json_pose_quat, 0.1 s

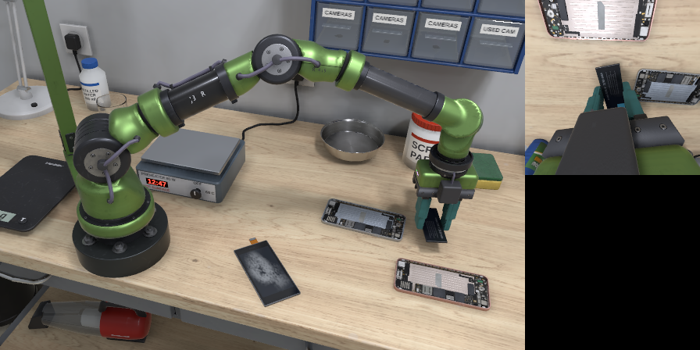R 518 -254 42, 0 0 -100, -84 54 0, 37. Camera -86 -697 656, 38 70 -60, 88 -47 1
{"arm": {"position": [0.518, -0.254, 0.042], "rotation": [0.000, 0.482, -0.876, 0.002], "gripper": 0.037}}

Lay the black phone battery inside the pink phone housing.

{"arm": {"position": [0.507, -0.269, 0.058], "rotation": [0.000, 0.578, -0.816, 0.002], "gripper": 0.033}}
